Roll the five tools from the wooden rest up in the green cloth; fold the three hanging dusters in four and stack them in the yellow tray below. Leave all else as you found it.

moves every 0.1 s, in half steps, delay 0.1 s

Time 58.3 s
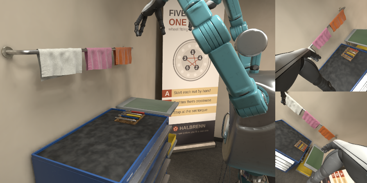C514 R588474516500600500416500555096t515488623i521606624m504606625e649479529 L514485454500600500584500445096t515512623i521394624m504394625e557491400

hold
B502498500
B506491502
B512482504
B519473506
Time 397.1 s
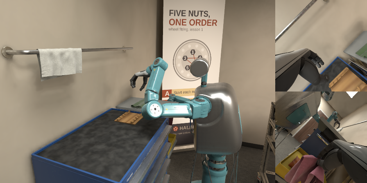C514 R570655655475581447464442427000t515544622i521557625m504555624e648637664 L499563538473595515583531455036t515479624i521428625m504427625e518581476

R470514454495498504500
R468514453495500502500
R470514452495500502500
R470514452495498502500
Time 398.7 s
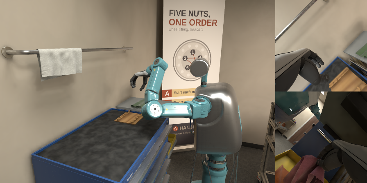C514 R545668614472575440469434432000t515544621i521557625m504555624e631651645 L499563538473595515583531455036t515479624i521428625m504427625e518581476

R474508452504502498500
R474506452504500498500
R474504452504500498500
R474504452504500498500e477500488
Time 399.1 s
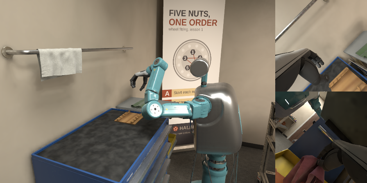C514 R539669604473577442468436430000t515544621i521557625m504555624e626653641 L499563538473595515583531455036t515479624i521428625m504427625e518581476

R474504452504500500500
R474504457505500498500
R476506456507500497500
R477506460509502496500
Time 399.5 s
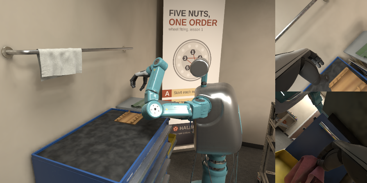C514 R534671594474580445467439428000t515544621i521557625m504555624e621652638 L499563537473595515583531455036t515479624i521428625m504427625e518581476

R481506463509500496500
R483506468509500496500
R485506472511500495500
R487506477509500496500
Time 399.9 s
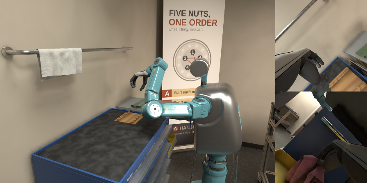C514 R530672587477584451465446424000t515544621i521557625m504555624e616652636 L499563538473595515583531455036t515479624i521428625m504427625e518581476

R490504483508500499500
R495502489
R497502493504500498500e495494509
R498502496
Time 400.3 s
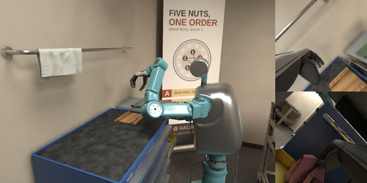C514 R529673584478586455464450421000t515544621i521557625m504555624e614651636 L499563537473595515583531455036t515479624i521428625m504427625e518581476

hold
hold
hold
hold
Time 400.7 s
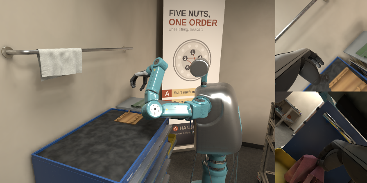C514 R528673584479587455464450421000t515544621i521557625m504555624e614651636 L499563537473595515583531455036t515479624i521428625m504427625e518581476

hold
hold
hold
hold
hold
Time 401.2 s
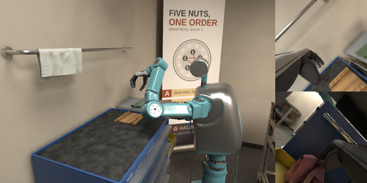C514 R528673584479587455464450421000t515544621i521557625m504555624e614651636 L499563538473595515583531455036t515479624i521428625m504427625e518581476

R500502500
R500504500502500499500
R500508500504500498500
R501512502507500497500
R503516501509500496500
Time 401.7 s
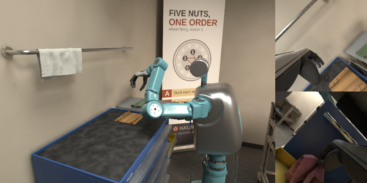C514 R529674584480588456463452420000t515544621i521557625m504555624e614650636 L499563538473595515583531455036t515479624i521428625m504427625e518581476

R503520503509500496500
R503520503509500496500
R503520503509500496500
R505516506507500497500
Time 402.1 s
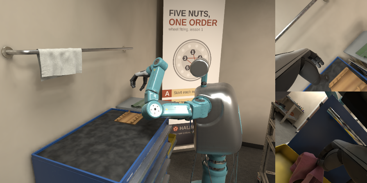C514 R529678585482591462462459417000t515544622i521557625m504555624e613650637 L499563538473595515583531455036t515479624i521428625m504427625e518581476

R507516510507500497500
R510512513505500496500
R514510516504500498500i499484493
R515510518504500498500
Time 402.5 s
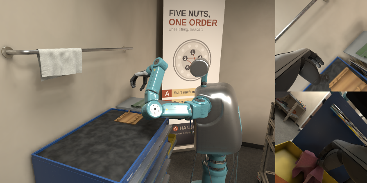C514 R531681587485593466461463416000t515544621i521557625m504555624e615650638 L499563537473595515583531455036t515479624i521428625m504427625e518581476

R515508518
R515508519502500499500
R515508519504500498500
R515508519
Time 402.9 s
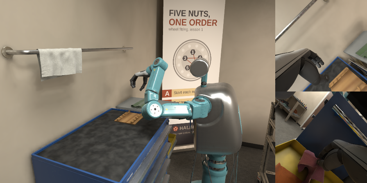C514 R534683592485594468461465415000t515544621i521557625m504555624e618650640 L499563537473595515583531455036t515479624i521428625m504427625e518581476

R515508519502500499500
R515510519502500499500
R515508518504500498500
R512506517
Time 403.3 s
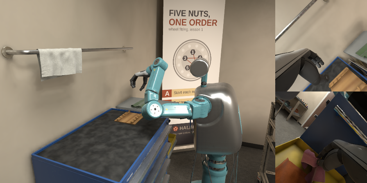C514 R538685596486594470460467414000t515544621i521557625m504555624e621650643 L499563538473595515583531455036t515479624i521428625m504427625e518581476

R510506513
R509504509502500499500
R505504506
hold
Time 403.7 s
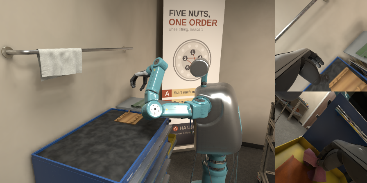C514 R540686598486595472460469414000t515544622i521557625m504555624e623650644 L499563538473595515583531455036t515479624i521428625m504427625e518581476

hold
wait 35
R503500501
R504502505
R509504509
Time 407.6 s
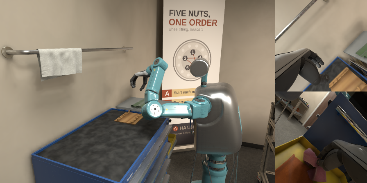C514 R540687599487595472460469414000t515544622i521557625m504555624e623650644 L499563537473595515583531455036t515479624i521428625m504427625e518581476

R511504510
R515506513
R516508517498500501500
R517508519
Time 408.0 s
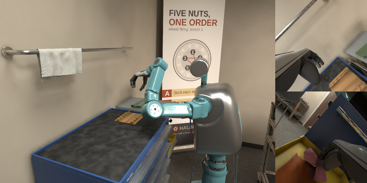C514 R543688601487595472460469414000t515544622i521557625m504555624e627650646 L499563537473595515583531455036t515479624i521428625m504427625e518581476

R518508516
R519508518
R519508518
R518508516497500499500
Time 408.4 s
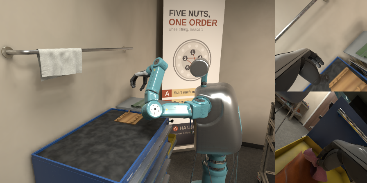C514 R547689605486595471460468414000t515544622i521557625m504555624e631650647 L499563537473595515583531455036t515479624i521428625m504427625e518581476

R517508519
R515508519
R516510517
R514510516498500501500
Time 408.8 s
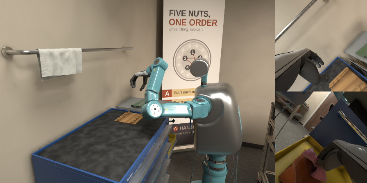C514 R550691608486594470460467414000t515544622i521557625m504555624e634650649 L499563538473595515583531455036t515479624i521428625m504427625e518581476

R512510517
R512510517496500502500
R512510517496500502500
R512510517
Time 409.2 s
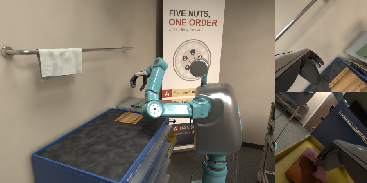C514 R553693612485594468460465415000t515544622i521557625m504555624e637650649 L499563538473595515583531455036t515479624i521428625m504427625e518581476

R513510518498500501500
R510508517496500502500
R509508516495500502500
R509508516495500502500
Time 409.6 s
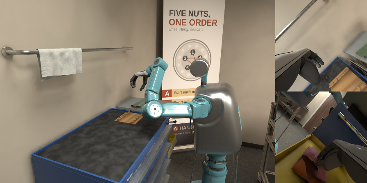C514 R555695615484593466461462416000t515544622i521557625m504555624e639650650 L499563538473595515583531455036t515479624i521428625m504427625e518581476

R509506516496500502500
R507504515496500502500
R506504513496500502500
R504504509496500502500
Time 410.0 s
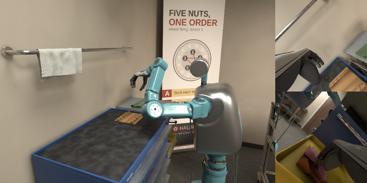C514 R557696619483591463461459417000t515544622i521557625m504555624e640650650 L499563537473595515583531455036t515479624i521428625m504427625e518581476

R502502505
hold
hold
hold
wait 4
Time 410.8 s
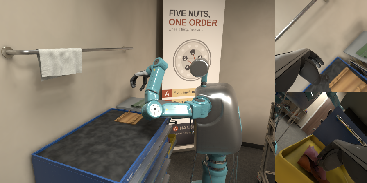C514 R557697619482591462461458418000t515544622i521557625m504555624e640650650 L499563538473595515583531455036t515479624i521428625m504427625e518581476

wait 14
R500498500498500501500
R499494498
R496490495
R495486494
R494480492498500501500
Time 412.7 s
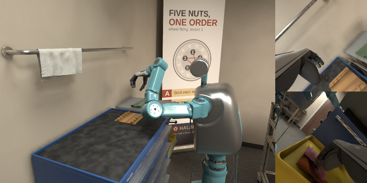C514 R557695619482590461462457418000t515544622i521557625m504555624e640650650 L499563538473595515583531455036t515479624i521428625m504427625e518581476

R493474490496500502500
R491470489496500502500
R490468487496500502500
R490468487496500502500
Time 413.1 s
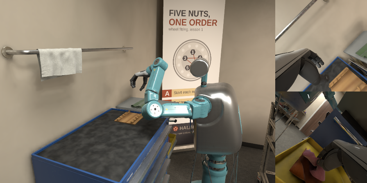C514 R555689616481589459462455419000t515544622i521557625m504555624e640650650 L499563538473595515583531455036t515479624i521428625m504427625e518581476

R491466489495500502500
R492464493495500502500
R495462494495498502500
R497460497493500503500
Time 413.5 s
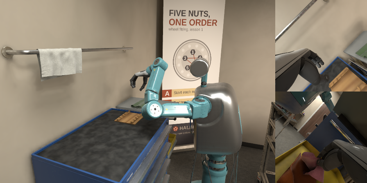C514 R553682614480588456463452421000t515544622i521557625m504555624e639649651 L499563538473595515583531455036t515479624i521428625m504427625e518581476

R498458501491500504500
R500456504491500504500
R500456504493500503500
R502458510493500503500
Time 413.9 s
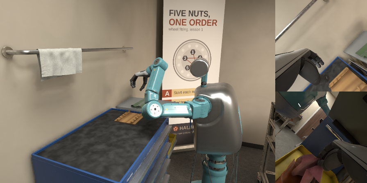C514 R553673614477584451464446424000t515544622i521557625m504555624e639648652 L499563538473595515583531455036t515479624i521428625m504427625e518581476

R505460515493500503500
R508464523495500502500
R511468528496500502500
R516474535
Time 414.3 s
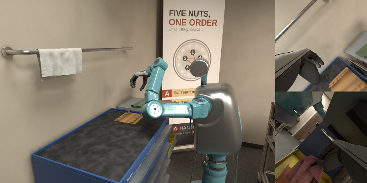C514 R554664618476582448465443426000t515544622i521557625m504555624e641646655 L499563538473595515583531455036t515479624i521428625m504427625e518581476

R519478542
R522482549e516478526
R523484551502500499500
R524486553504500498500
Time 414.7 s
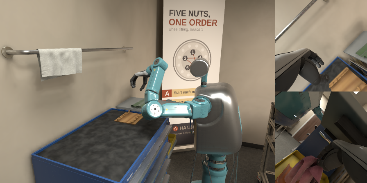C514 R558660627475582448465442426000t515544622i521557625m504555624e644642660 L499563538473595515583531455036t515479624i521428625m504427625e518581476

R524488553505500498500
R524488553505500498500
R524488553505500498500
R524490553506500495500
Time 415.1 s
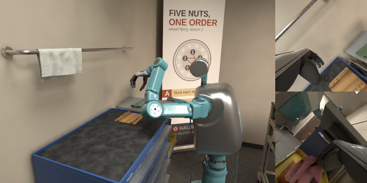C514 R564657639476584451464445424000t515544622i521557625m504555624e648638664 L499563538473595515583531455036t515479624i521428625m504427625e518581476

R525490555508500494500
R526492552509500496500
R526492552509502496500
R522492549507502497500
